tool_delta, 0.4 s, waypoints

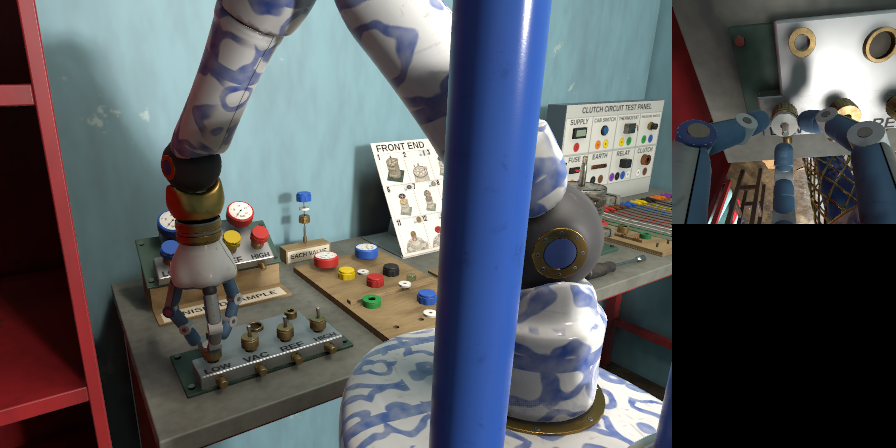R -184 353 620, 1 100 1, 100 -1 -9, 28, tips 0 -23 146, 19 11 146, -18 10 146. Base. Camera 407, 0 29 96, 100 1 0

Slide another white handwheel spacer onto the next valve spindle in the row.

R500500496500500500508t500498500i504501501m496503501 B500500500
